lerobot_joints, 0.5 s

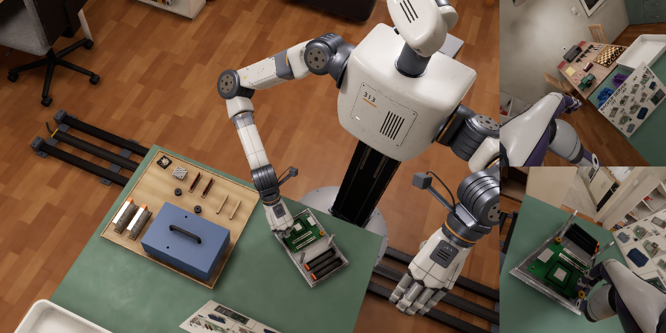R joints 22 47 -63 111 52 -43 -18, 367 -106 36, -1 -1 -100, 35 94 -1, 6, tips 14 36 123, 24 57 125, 6 58 125, -10 40 61, -21 40 55. L joints 109 54 -66 104 82 -102 47, 522 260 602, 0 0 -100, -100 0 0, 96, tips 15 12 123, 21 -106 124, 4 -106 125, -13 -107 122, -28 -104 102. Torso joints 782. Base. Camera 954 171 1487, -42 -30 -86, -62 79 3
{"right_j1.pos": 21.6, "right_j2.pos": 47.5, "right_j3.pos": -63.4, "right_j4.pos": 110.6, "right_j5.pos": 51.5, "right_j6.pos": -43.3, "right_j7.pos": -17.9, "right_grip.pos": 6, "right_thumb_x.pos": 14.2, "right_thumb_y.pos": 36.3, "right_thumb_z.pos": 123.3, "right_index_x.pos": 23.9, "right_index_y.pos": 56.7, "right_index_z.pos": 125.1, "right_middle_x.pos": 5.7, "right_middle_y.pos": 57.7, "right_middle_z.pos": 125.0, "right_ring_x.pos": -9.6, "right_ring_y.pos": 40.3, "right_ring_z.pos": 60.8, "right_little_x.pos": -20.8, "right_little_y.pos": 40.3, "right_little_z.pos": 55.1, "left_j1.pos": 108.9, "left_j2.pos": 53.9, "left_j3.pos": -65.7, "left_j4.pos": 103.6, "left_j5.pos": 81.8, "left_j6.pos": -101.5, "left_j7.pos": 46.6, "left_grip.pos": 100, "left_thumb_x.pos": 15.1, "left_thumb_y.pos": 12.0, "left_thumb_z.pos": 123.1, "left_index_x.pos": 21.1, "left_index_y.pos": -105.7, "left_index_z.pos": 124.2, "left_middle_x.pos": 4.0, "left_middle_y.pos": -106.2, "left_middle_z.pos": 125.3, "left_ring_x.pos": -12.5, "left_ring_y.pos": -106.9, "left_ring_z.pos": 121.5, "left_little_x.pos": -28.1, "left_little_y.pos": -104.4, "left_little_z.pos": 102.2, "t1.pos": 782.2, "forward.pos": 0.0, "left.pos": 0.0, "turn_left.pos": 0.0}

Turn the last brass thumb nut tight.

{"right_j1.pos": -8.2, "right_j2.pos": 25.8, "right_j3.pos": -40.8, "right_j4.pos": 118.8, "right_j5.pos": -10.9, "right_j6.pos": -66.8, "right_j7.pos": 42.8, "right_grip.pos": 0, "right_thumb_x.pos": 17.2, "right_thumb_y.pos": 50.9, "right_thumb_z.pos": 118.2, "right_index_x.pos": 22.1, "right_index_y.pos": 48.5, "right_index_z.pos": 121.9, "right_middle_x.pos": 5.5, "right_middle_y.pos": 51.3, "right_middle_z.pos": 121.9, "right_ring_x.pos": -9.6, "right_ring_y.pos": 41.4, "right_ring_z.pos": 57.2, "right_little_x.pos": -21.1, "right_little_y.pos": 40.4, "right_little_z.pos": 51.5, "left_j1.pos": 108.8, "left_j2.pos": 54.1, "left_j3.pos": -65.7, "left_j4.pos": 103.7, "left_j5.pos": 81.8, "left_j6.pos": -101.4, "left_j7.pos": 46.6, "left_grip.pos": 100, "left_thumb_x.pos": 15.1, "left_thumb_y.pos": 12.0, "left_thumb_z.pos": 123.1, "left_index_x.pos": 21.1, "left_index_y.pos": -105.7, "left_index_z.pos": 124.2, "left_middle_x.pos": 4.0, "left_middle_y.pos": -106.2, "left_middle_z.pos": 125.3, "left_ring_x.pos": -12.5, "left_ring_y.pos": -106.9, "left_ring_z.pos": 121.6, "left_little_x.pos": -28.1, "left_little_y.pos": -104.4, "left_little_z.pos": 102.2, "t1.pos": 782.9, "forward.pos": -0.1, "left.pos": 0.1, "turn_left.pos": 0.0}
